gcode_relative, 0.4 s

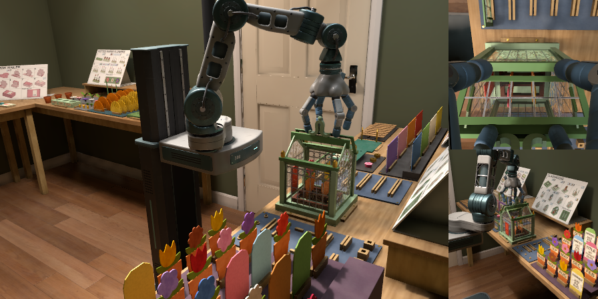R 445 79 236, 0 0 -100, 72 -69 0, 97, tips 0 -58 158, 58 0 158, 0 58 158, -58 0 157. Base. Camera 868 -980 552, -58 75 -32, 80 60 -4

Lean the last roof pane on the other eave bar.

G91 G1 X-0.2 Y-0.8 Z12.5 A0.0 B0.0 C0.0 S97.3
